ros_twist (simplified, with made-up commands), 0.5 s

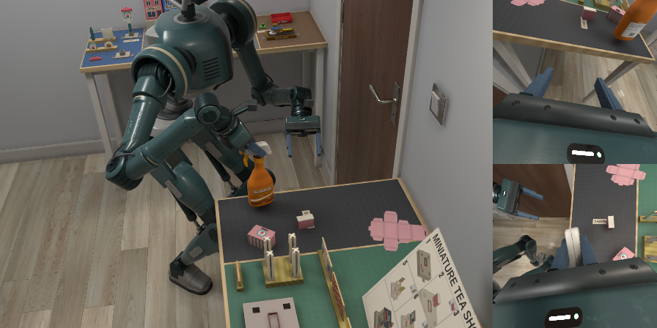R 410 -293 203, 40 46 -79, 75 -66 0, 22. L 435 -43 38, 40 -77 -50, -88 -47 0, 80. Base. Camera 1006 -1358 1060, -41 69 -59, 88 47 -6

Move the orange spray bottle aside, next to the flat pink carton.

right_twist: {linear: {x: 0.136, y: 0.102, z: 0.008}, angular: {x: 0.00, y: 0.00, z: 0.00}}
right_gripper: {position: 0.018}
left_twist: {linear: {x: 0.000, y: 0.000, z: 0.000}, angular: {x: 0.00, y: 0.00, z: 0.00}}
left_gripper: {position: 0.080}
cmd_vel: {linear: {x: 0.000, y: 0.000}, angular: {z: 0.000}}
